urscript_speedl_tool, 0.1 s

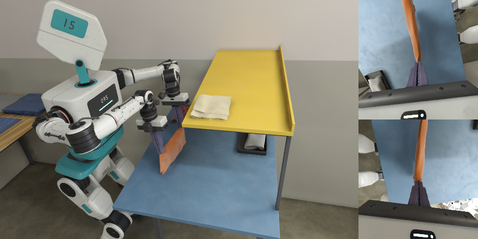R -141 693 888, 14 99 -6, 88 -15 -44, 2. L -52 694 1084, 12 99 -10, -89 15 44, 2. Base. Camera 841, -4 52 85, 100 9 0

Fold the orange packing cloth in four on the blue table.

speedl(in_tool([-0.032, -0.018, -0.043, -0.19, -0.12, 0.50]), a=5) # right
rq_move(255) # right
speedl(in_tool([0.023, -0.117, -0.014, 0.23, 0.05, 0.42]), a=5) # left
rq_move(255) # left
set_base([0.000, 0.000, 0.00])
